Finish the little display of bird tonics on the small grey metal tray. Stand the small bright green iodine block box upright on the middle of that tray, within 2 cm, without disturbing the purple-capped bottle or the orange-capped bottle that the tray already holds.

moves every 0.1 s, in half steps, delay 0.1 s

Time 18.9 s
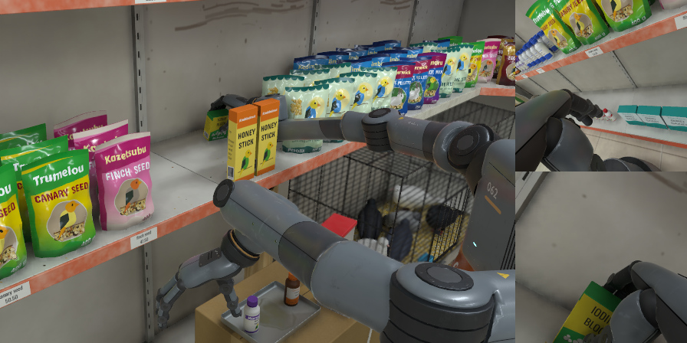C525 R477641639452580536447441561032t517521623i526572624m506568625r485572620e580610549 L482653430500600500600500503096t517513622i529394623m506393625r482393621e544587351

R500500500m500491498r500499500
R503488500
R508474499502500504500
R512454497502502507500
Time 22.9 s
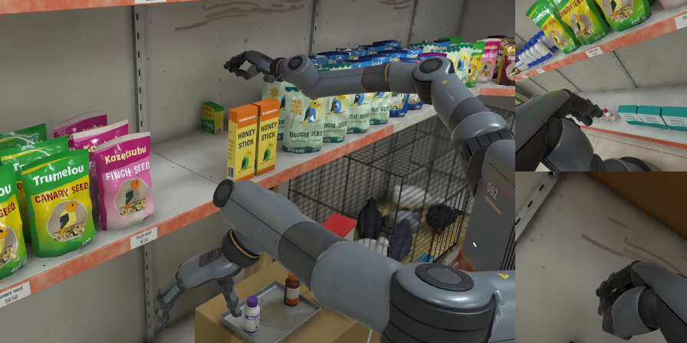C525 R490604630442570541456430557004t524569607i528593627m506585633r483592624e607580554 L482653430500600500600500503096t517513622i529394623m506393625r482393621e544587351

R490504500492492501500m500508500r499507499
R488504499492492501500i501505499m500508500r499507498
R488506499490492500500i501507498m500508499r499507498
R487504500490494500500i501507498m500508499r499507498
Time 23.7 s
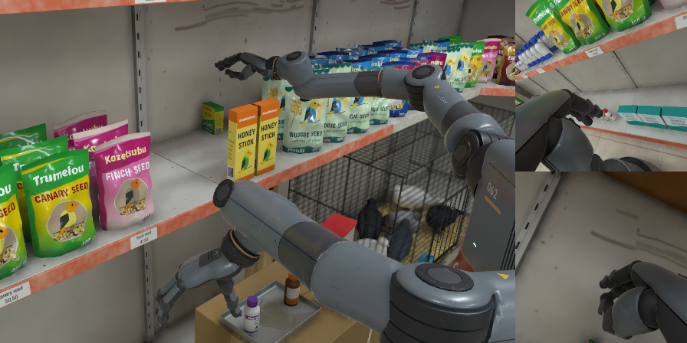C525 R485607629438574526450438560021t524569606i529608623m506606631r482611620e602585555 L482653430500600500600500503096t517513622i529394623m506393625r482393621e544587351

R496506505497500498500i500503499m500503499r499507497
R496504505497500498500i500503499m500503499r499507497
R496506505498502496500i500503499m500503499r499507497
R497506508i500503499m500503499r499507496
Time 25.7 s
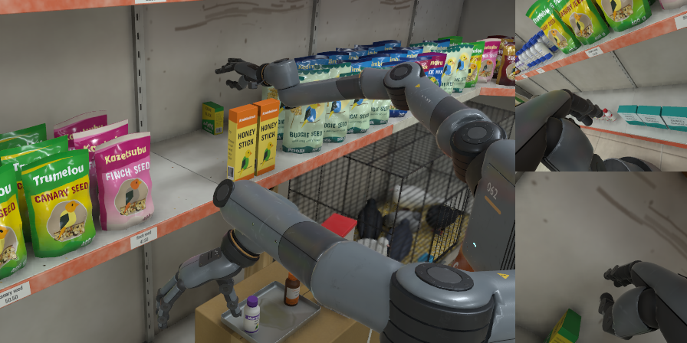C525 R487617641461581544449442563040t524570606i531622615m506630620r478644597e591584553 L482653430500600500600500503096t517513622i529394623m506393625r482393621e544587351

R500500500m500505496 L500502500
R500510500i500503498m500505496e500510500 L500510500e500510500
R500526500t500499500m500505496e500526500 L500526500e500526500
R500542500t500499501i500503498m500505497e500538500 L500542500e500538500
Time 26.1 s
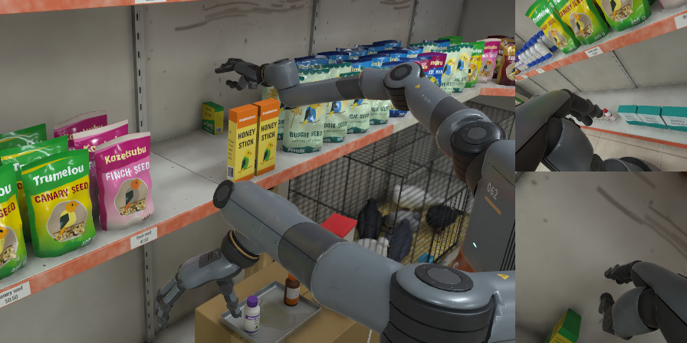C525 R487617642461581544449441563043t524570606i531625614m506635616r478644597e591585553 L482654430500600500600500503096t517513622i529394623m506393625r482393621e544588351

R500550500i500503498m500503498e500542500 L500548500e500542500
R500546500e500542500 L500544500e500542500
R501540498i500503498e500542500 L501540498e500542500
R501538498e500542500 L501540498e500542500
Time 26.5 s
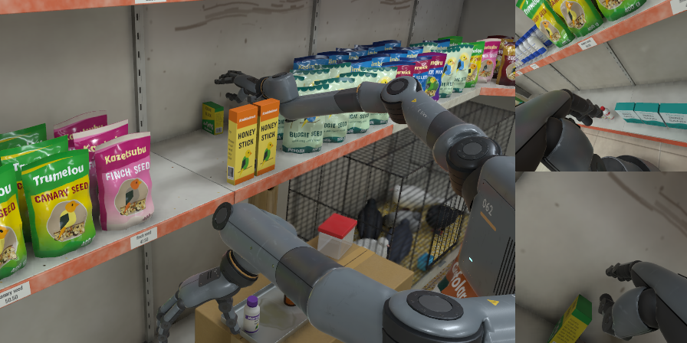C525 R487629642461581544449442563049t524569607i532628611m506639613r478644597e591596553 L482665430500600500600500503096t517513622i529394623m506393625r482393621e544599351

R501540498i500503498e500542500 L501542498e500542500
R500532500e500540500 L500534500e501540498
R500518500i500502498e500524500 L500516500e501524498
Ri500502498e500506500
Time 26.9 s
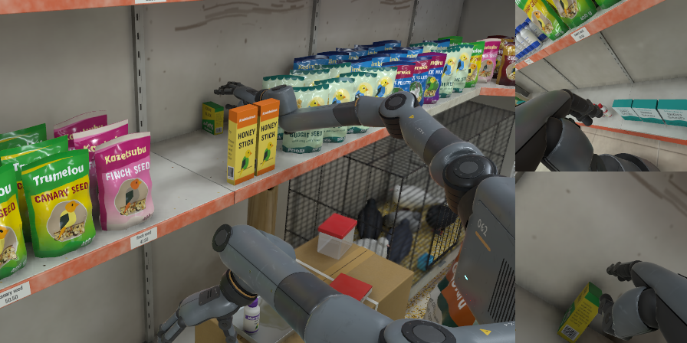C525 R487637642461581544449442563050t524569607i532631609m506639613r478644597e591604553 L482673430501600500600499503096t517513622i529394623m506393625r482393621e544607351

Ri500501499
hold
hold
R489510502
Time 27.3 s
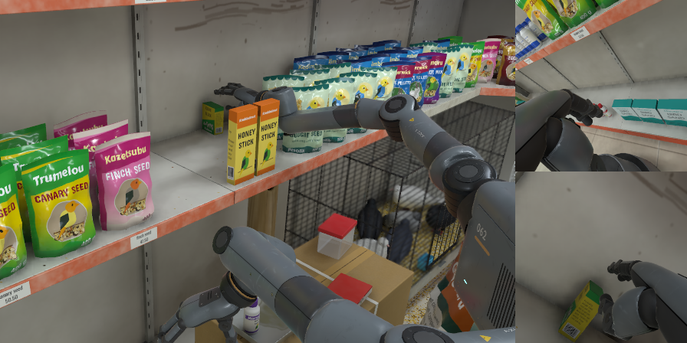C525 R487636641461581544449441563050t524569607i532632608m506639613r478644597e591603553 L482672430500600500600500503096t517513622i529394623m506393625r482393621e544607351

R478518503499498502500t500500499
R469524504496496502500
R468526506496496502500
R474522505496496502500
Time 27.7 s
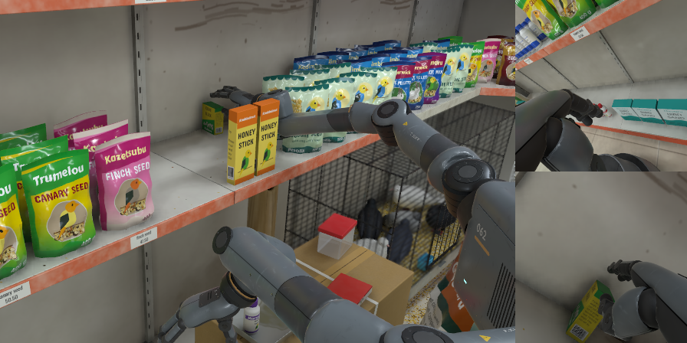C525 R482640642459582541448442563050t524569606i532632608m506639613r478644597e583609551 L482673430500600500600500503096t517513622i529394623m506393625r482393621e544607351

R481514505496496502500
R486506505499496502500
R489506502499496502500
R492510504497498500500
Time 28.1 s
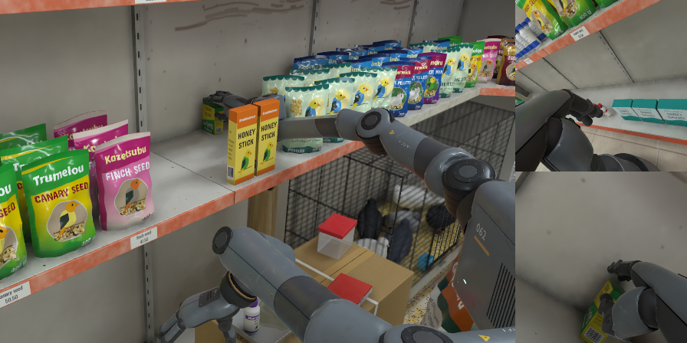C525 R478644643457582538447443562050t524569606i532632608m506639613r478644597e576612548 L482673430500600500600500503096t517513622i529394623m506393625r482393621e544607351

R492510504
R493510502500498500500
R497512500
R502508501
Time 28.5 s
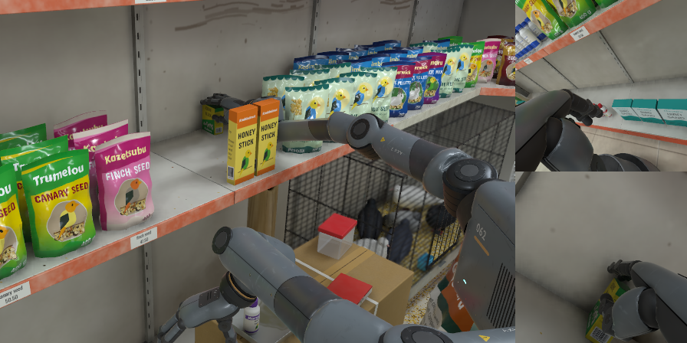C525 R476646643456582537446444562050t524569606i532632608m506639613r478644597e572614546 L482673430500600500600500503096t517513622i529394623m506393625r482393621e544607351

R504504498m500499501 L500500500
R506502499m500497503
R507500498m500495504
R508500496498502499500m500493505
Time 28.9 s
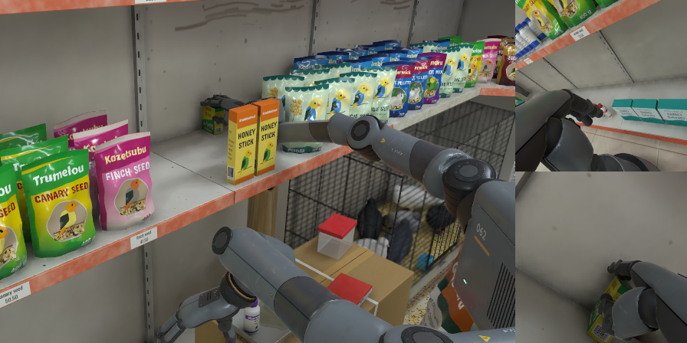C525 R477646643456582537446443562051t524569606i532632608m506641612r478644597e573615546 L482673430500600500600500503096t517513622i529394623m506393625r482393621e544607351

R509500494m500494504
R510502493498502499500
R510502493
R508502496 L500500500
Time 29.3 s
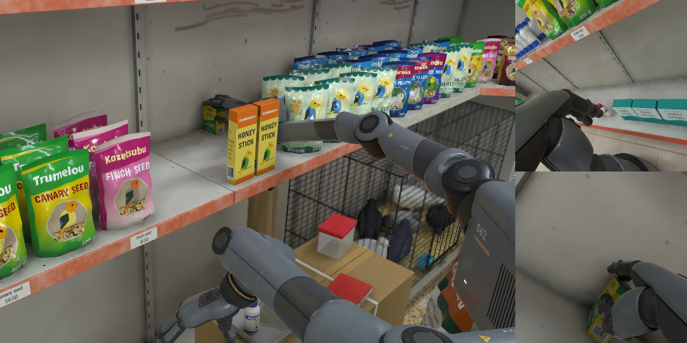C525 R479646643457583537446444563050t524569606i532632608m506640613r478644597e578613549 L482673430500600500600500503096t517513622i529394623m506393625r482393621e544607351

R504502498500500500500
Rm500497502
hold
Rm500498501
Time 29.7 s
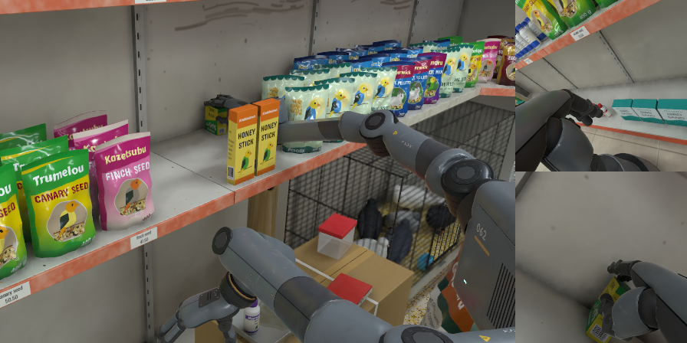C525 R480646642457582538446444563050t524569606i532632608m506639614r478644597e580613550 L482673430500600500600500503096t517513622i529394623m506393625r482393621e544607351

R502502497498502499500m500499501
R505504496m500499501
R509502494496502499500
R513500493494502501500m500497502
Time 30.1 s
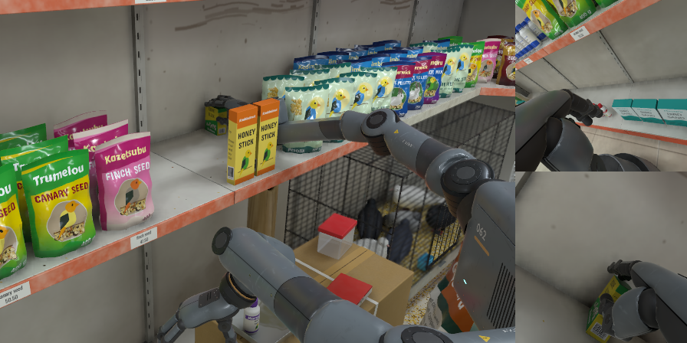C525 R480646642458583537447444564051t524569606i532632608m506641612r478644597e581612551 L482673430500600500600500503096t517513622i529394623m506393625r482393621e544607351

R517498491494504501500
R518498489493506500500
R518498489493506500500m500495503
R520498487492504501500m500495504
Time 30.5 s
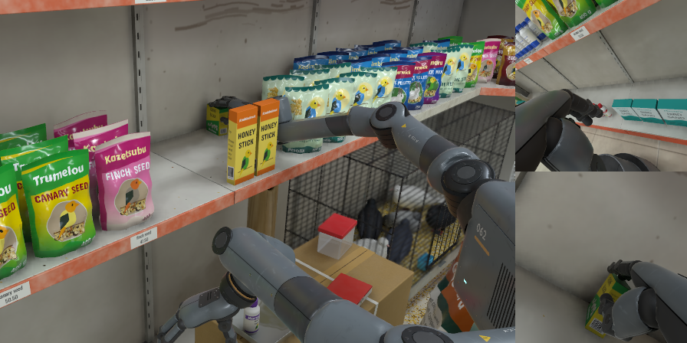C525 R484646640459584535449447568051t524569606i532632608m506640612r478644597e586608552 L482673430500600500600500503096t517513622i529394623m506393625r482393621e544607351

R518498489493504502500m500494505
R516500489494504501500m500495504
R509502494
Rm500496503
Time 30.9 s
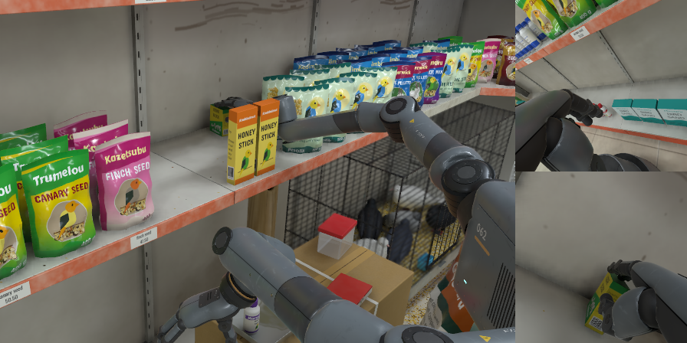C525 R487645637459585533452449571050t524569606i532632608m506640613r478644597e592604553 L482673430500600500600500503096t517513622i529394623m506393625r482393621e544607351

Rm500497502
Rm500498501
Rt497490508m500499500
Rt497487509
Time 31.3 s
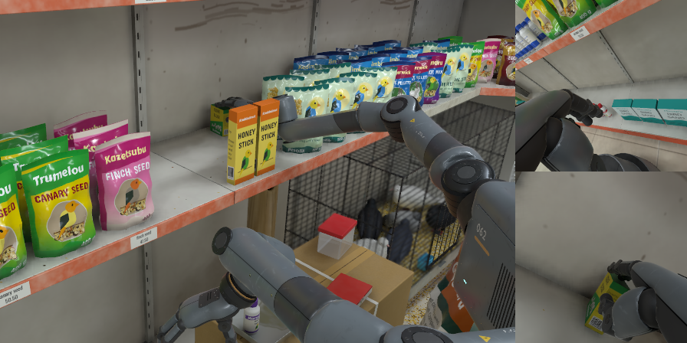C525 R487645637459585533452449571053t523567608i532632608m506640612r478644597e592604553 L482673430500600500600500503096t517513622i529394623m506393625r482393621e544607351

Rt497488507m500498501
Rt497488506m500496503
Rt497487506m500495504
Rt497487506m500496504
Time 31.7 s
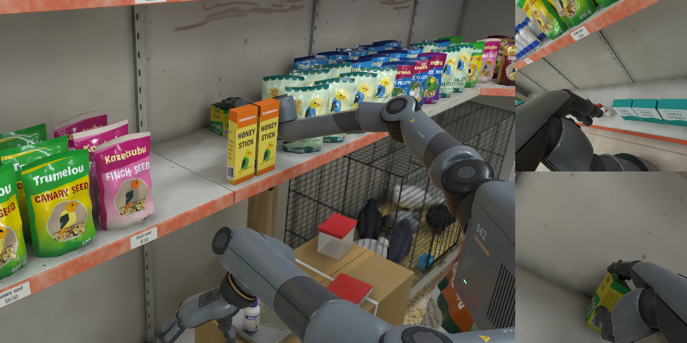C525 R487645637459585533451449571067t520553616i532632608m506640612r478644597e592604553 L482673430500600500600500503096t517513622i529394623m506393625r482393621e544607351

Rt497486505
Rt498487503m500496503
R500502500t498489502
Rt498490501m500497502
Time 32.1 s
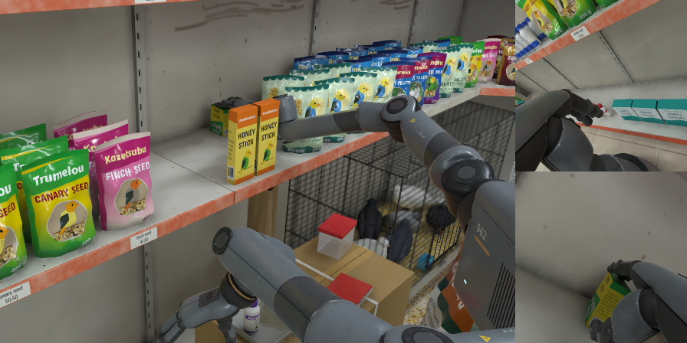C525 R487645637459585533452449571083t517537622i532632608m506640613r478644597e592604553 L482673430500600500600500503096t517513622i529394623m506393625r482393621e544607351

Rt498490501m500498501
Rt498490501
Rm500499501
Rm500498501
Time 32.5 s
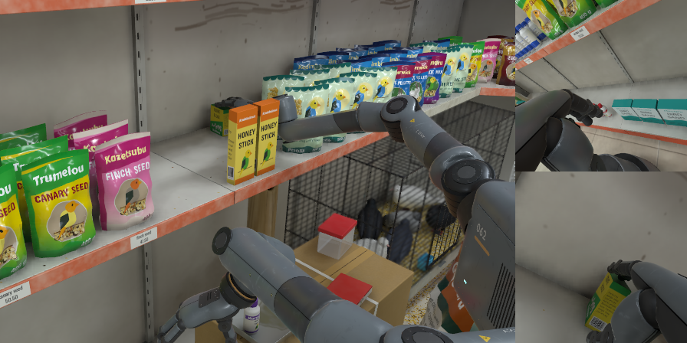C525 R487645637459585533452449571095t514525623i532632608m506640613r478644597e592604553 L482673430500600500600500503096t517513622i529394623m506393625r482393621e544607351

R501496498m500497502
R500490500t500498500
R496488505502500501500t499497501m500497502
R491488508506500499500t499496501m500499501
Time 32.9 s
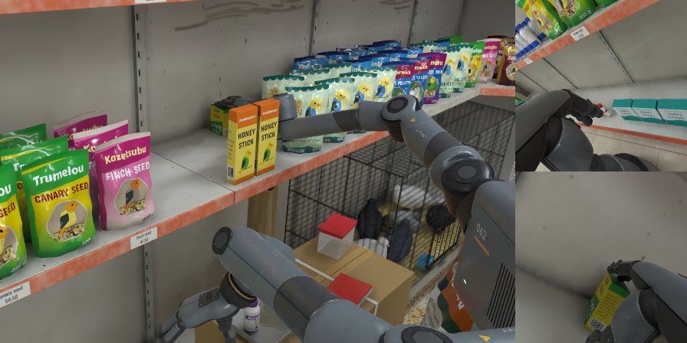C525 R487644637459585533452449571096t514521624i532632608m506638614r478644597e592603553 L482673430500600500600500503096t517513622i529394623m506393625r482393621e544607351

R487492513508498499500t499495499m500501499
R485498516511498498500t500498501m500502499
R483502519513498500500t500498501m500502499
R481506521512498497500t500498501
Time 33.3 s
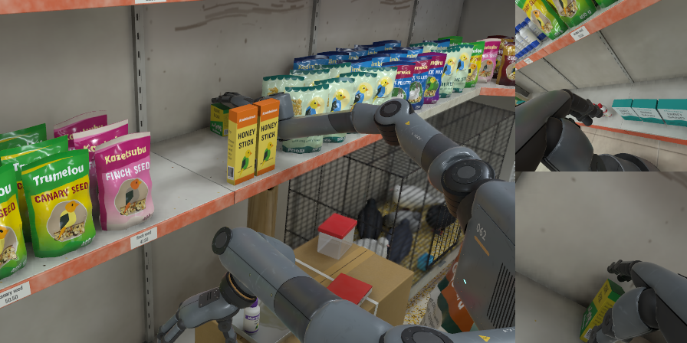C525 R484643641459583539450444566096t513517627i532632608m506639613r478644597e587608552 L482673430500600500600500503096t517513622i529394623m506393625r482393621e544607351

R484508521509496494500
R487504517506496495500t499498499
R490504513504498495500t499498499
R492504511504498495500t499498500
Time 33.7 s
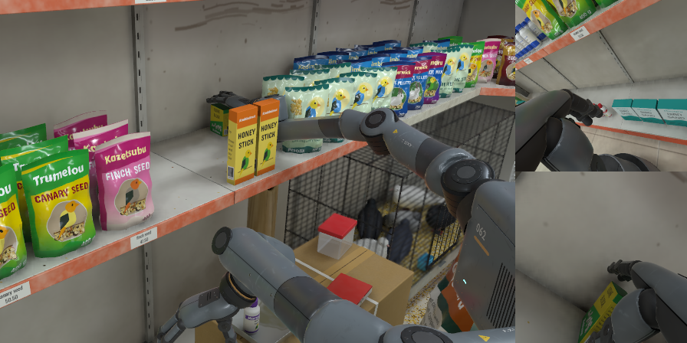C525 R481644645461582542447443562096t512513626i532632608m506639613r478644597e581611550 L482673430500600500600500503096t517513622i529394623m506393625r482393621e544607351

R494508508502498497500t500498500
R495514506501498498500t500498500
R499516504501500498500t500498500
R499512502t500498500
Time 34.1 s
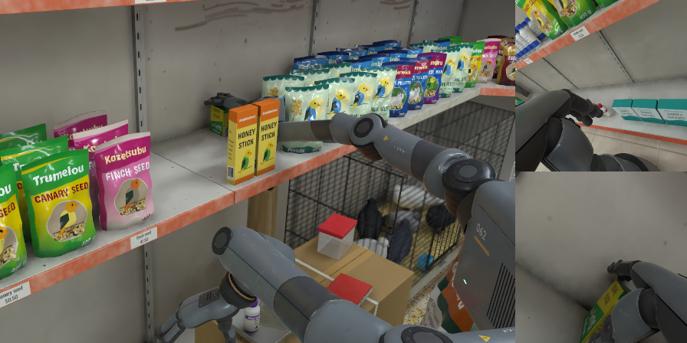C525 R480647646462582543444443561096t511511626i532632608m506639613r478644597e574615547 L482673430500600500600500503096t517513622i529394623m506393625r482393621e544607351

R501508498t500498500
R501506498
R502504497498500499500t500498500
R505504494497500498500
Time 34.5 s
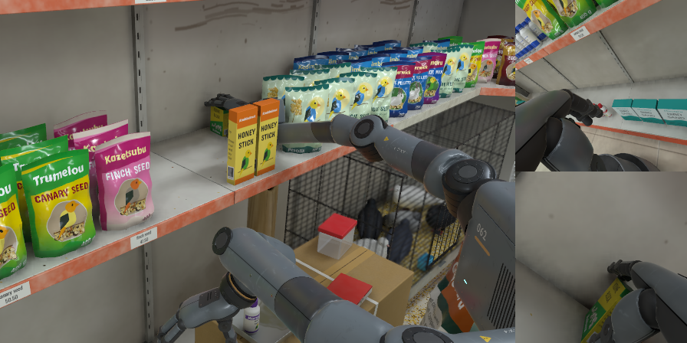C525 R480647646463583542444444561096t512513627i532632608m506640613r478644597e575614548 L482673430500600500600500503096t517513622i529394623m506393625r482393621e544607351

R510502490494502498500
R515498487494502498500t500498499m500499500
R517496485493502500500
R515496487494504501500m500498501
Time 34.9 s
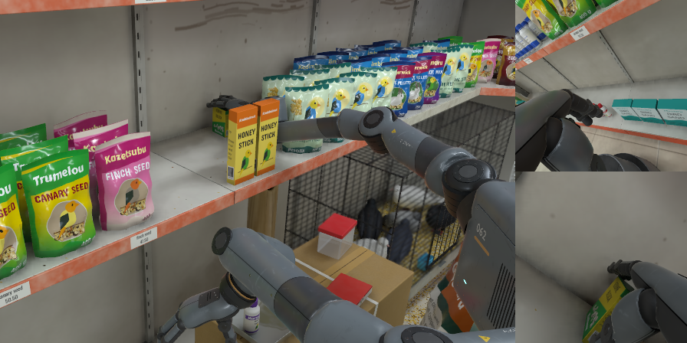C525 R483647644465584540444447563096t511511626i532632608m506641612r478644597e579611550 L482673430500600500600500503096t517513622i529394623m506393625r482393621e544607351

R514498485494504501500m500497502
R514498485494502501500m500496503
R509498492m500497503
hold
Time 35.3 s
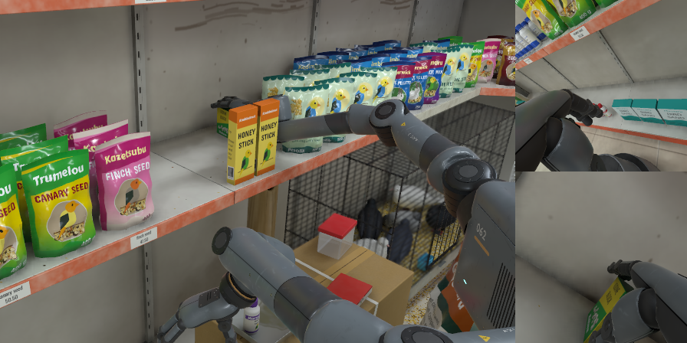C525 R486646641465586538446449567096t511511626i532632608m506639613r478644597e586606552 L482673430500600500600500503096t517513622i529394623m506393625r482393621e544607351

Rm500498502
Rm500498502
R501502498m500498501
R510500490496502502500m500499501
R519500482495504504500m500499500
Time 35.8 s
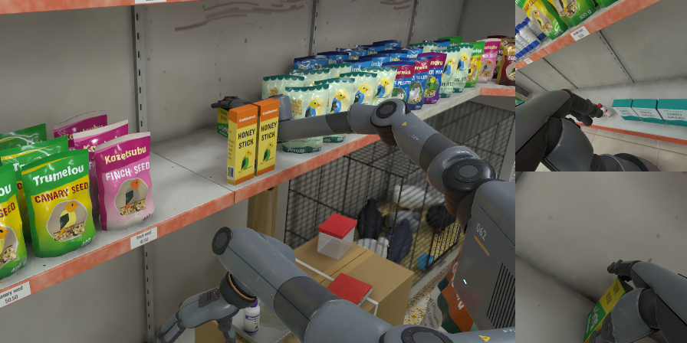C525 R486646641465586537446449567096t511511626i532632608m506639613r478644597e588605552 L482673430500600500600500503096t517513622i529394623m506393625r482393621e544607351

R522498481492504504500
R519496482491504506500m500499500
R516496482491506506500
R512496484491506506500m500499501
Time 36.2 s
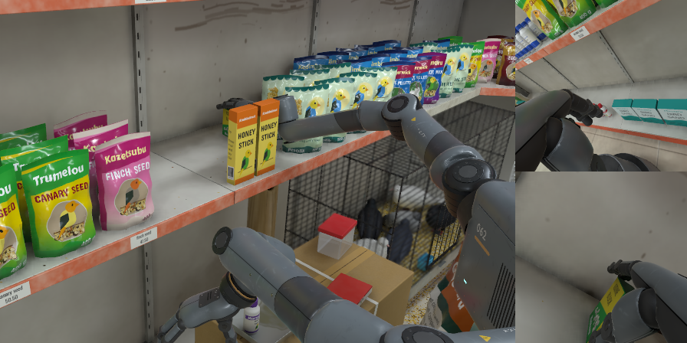C525 R490646637463586534450450571096t511511626i532632608m506639613r478644597e594602553 L482673430500600500600500503096t517513622i529394623m506393625r482393621e544607351

R510496487490504507500
R507496488491504508500m500499502
R506496489492504507500
R506496489491504506500m500498502
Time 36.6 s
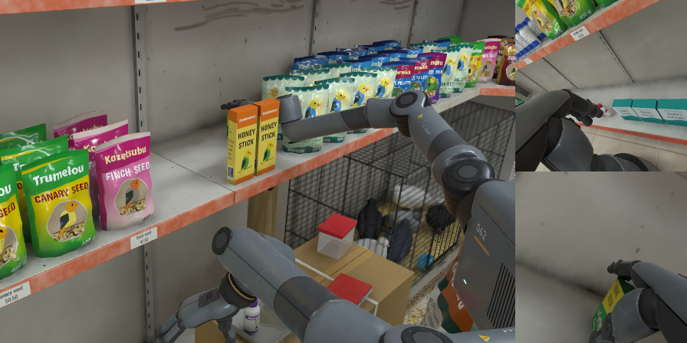C525 R492645634459586530456453576096t511511626i532632608m506640613r478644597e599600554 L482673430500600500600500503096t517513622i529394623m506393625r482393621e544607351

R503498490490506507500m500498501
R504496491492506507500m500500499
R503498492494504505500m500502498
R502498494494504505500m500501498
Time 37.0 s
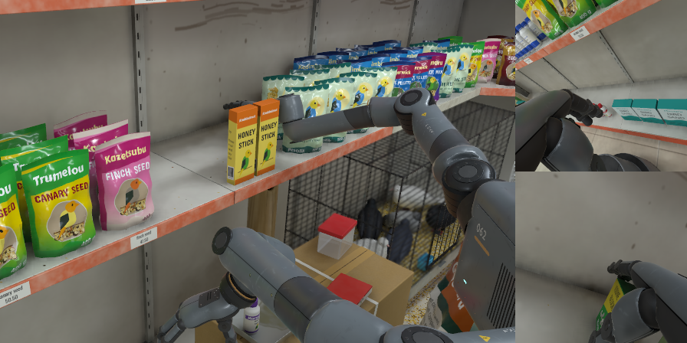C525 R493644631456586526461456581096t511511626i532632608m506640613r478644597e601599554 L482673430500600500600500503096t517513622i529394623m506393625r482393621e544607351

Rm500499500
hold
hold
R500498500 L500498500
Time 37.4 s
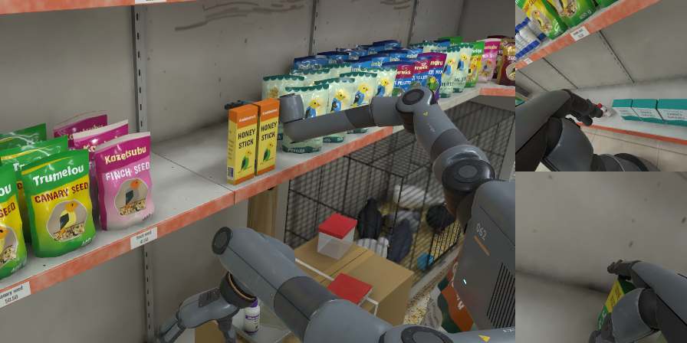C525 R493644631455586524463457582096t511511626i532632608m506640612r478644597e601599554 L482673430500600500600500503096t517513622i529394623m506393625r482393621e544607351

R500492500m500500501e500492500 L500492500e500492500
R500480500e500478500 L500480500e500480500
R501466498e500464500 L500466500e500466500
R501454498e500456500 L501454498e500456500
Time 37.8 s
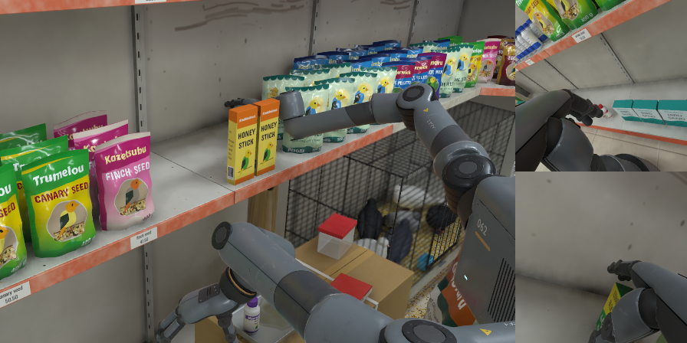C525 R493641631455586524463457582096t511511626i532632608m506640613r478644597e601596554 L482670430500600500600500503096t517513622i529394623m506393625r482393621e544605351

R500444500e501454498 L501446498e501450498
R500446500e501456498 L500448500e500454500
R502454501e500460500 L500456500e500460500
R502464501e500462500 L500464500e500462500
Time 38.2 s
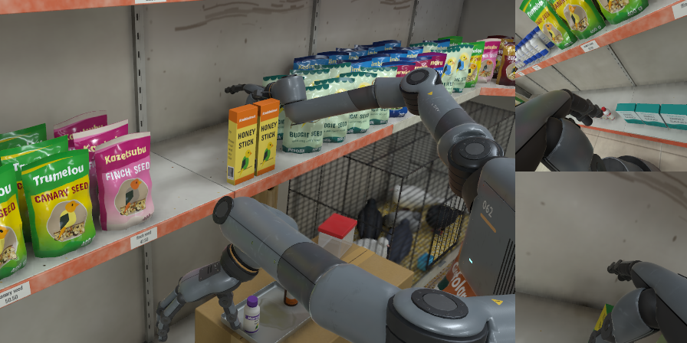C525 R493630631455586524463457582096t511511626i532632608m506640613r478644597e601587554 L482658430500600500600500503096t517513622i529394623m506393625r482393621e544595351

R500464500e500462500 L500464500e500462500
R498462499e500462500 L502460501e500462500
R498460499e500462500 L500460500e500462500
R503460500e500460500 L500460500e500460500
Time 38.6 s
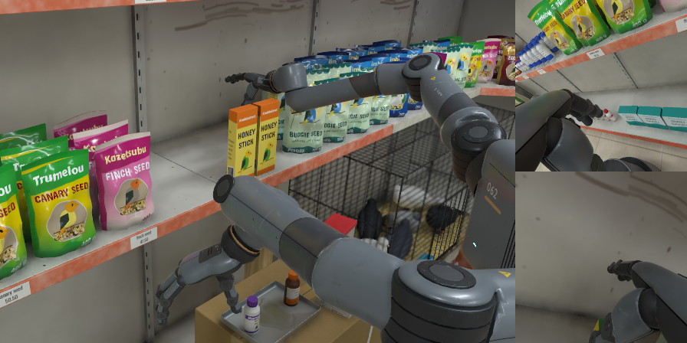C525 R492621631455586524463457582096t511511626i532632608m506640613r478644597e601578554 L482650430500600500600500503096t517513622i529394623m506393625r482393621e544586351

R501462498e500460500 L501464498e500462500
R500462500e500462500 L501464498e500462500
R500462500e500462500 L500462500e500462500
R500466500e500462500 L500466500e499464502
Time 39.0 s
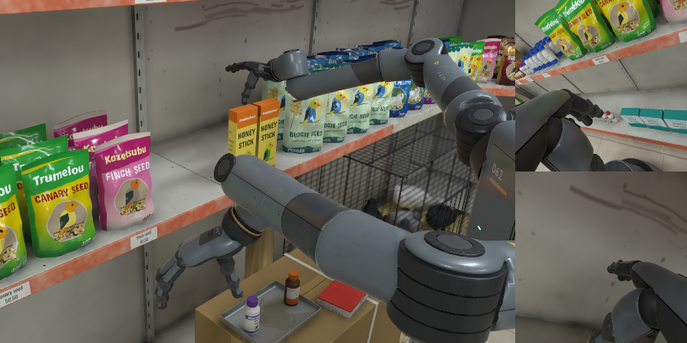C525 R493613631455586524463457582096t511511626i532632608m506640613r478644597e601570554 L482642430500600500600500503096t517513622i529394623m506393625r482393621e544578351

R500478500e497468500 L500478500e499470502
hold
L500498500
hold
